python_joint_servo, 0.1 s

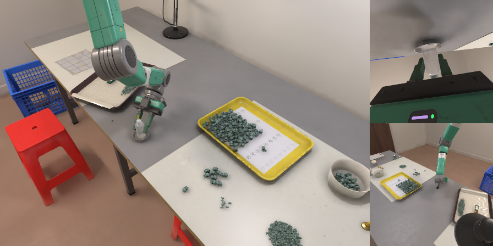R joints -64 -44 24 95 27 -110 6, -21 -152 42, -73 -36 -57, 44 -90 0, 34. Torso joints 340. Camera -353 -836 777, 46 56 -69, 77 -64 -1
arm.servo_j([-1.109, -0.767, 0.427, 1.660, 0.466, -1.926, 0.110])
arm.gripper.move(0.034)
torso.move(0.340)

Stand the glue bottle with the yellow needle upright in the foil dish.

arm.servo_j([-1.111, -0.761, 0.428, 1.648, 0.464, -1.918, 0.107])
arm.gripper.move(0.032)
